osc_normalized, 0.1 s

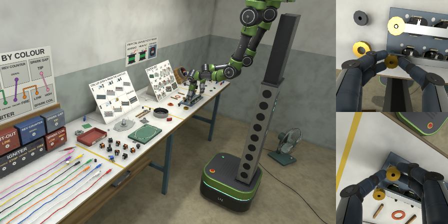R 480 -112 65, -6 3 -100, -60 80 6, 17, tips 0 -17 145, 12 16 146, -12 17 146. L 472 121 66, 5 5 -100, 6 -100 -5, 17, tips 0 18 145, 12 -16 146, -12 -16 145. Base. Camera -369 1946 914, 45 -78 -45, -84 -53 9

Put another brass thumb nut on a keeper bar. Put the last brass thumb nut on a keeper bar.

[-0.007, 0.003, -0.002, 0.007, -0.006, -0.352, 0.97, 0.000, 0.000, 0.000, 0.000, 0.000, 0.000, 0.000, 0.000, 0.000, 0.000, 0.000, 0.000, -0.002, 0.008, -0.349, 0.97, 0.000, 0.000, 0.000, 0.000, 0.000, 0.000, 0.000, 0.000, 0.000, 0.000, 0.000, 0.000]
